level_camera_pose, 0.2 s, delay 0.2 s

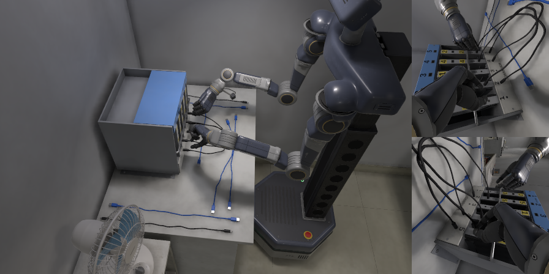R -77 1108 1083, -77 63 6, -10 -2 -99, 0, tips 19 38 125, 16 56 125, 6 44 68, -9 41 61, -22 40 55. L -76 1082 868, -69 72 -3, 9 5 -99, 9, tips 15 -29 124, 15 -64 125, 6 -43 74, -10 -40 66, -22 -39 59. Base. Camera 1234, -1 77 64, 100 2 0
R481777521423563506490498401000t500500500i500500500m500500500r500500500l500500500 L481770467431572497509505401009t500500500i500500500m500500500r500500500l500500500 B500500500

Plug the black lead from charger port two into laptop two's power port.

R487771520423563506490498401007t498491500i499506501m500500502r500500501l500500502 L485770457437574477539505408010
